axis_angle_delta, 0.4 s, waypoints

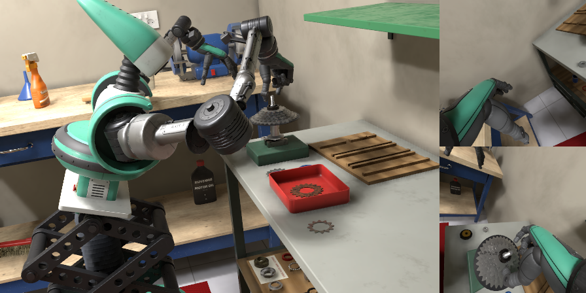R 512 -106 997, -5 3 -100, 71 71 -1, 40, tips 15 9 117, 15 84 118, 6 43 74, -10 40 65, -21 39 59. L 453 298 985, 0 -1 -100, -100 0 0, 96, tips 15 12 123, 21 -106 124, 4 -106 125, -13 -107 122, -28 -104 102. Base. Camera 109 -1364 1315, 18 93 -32, 97 -22 -12

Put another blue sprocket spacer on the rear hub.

right position: 1.7 -6.5 1.9; rotation: -0.35 -0.94 0.02 1.5; gripper: 3.1; thumb: 0.1 0.7 -1.0; index: 0.0 -0.6 -1.0; middle: 0.0 0.0 0.0; ring: -0.1 0.0 0.1; little: 0.0 0.0 0.0
left position: 0.0 0.0 0.0
base: 0.0 0.0 0.0
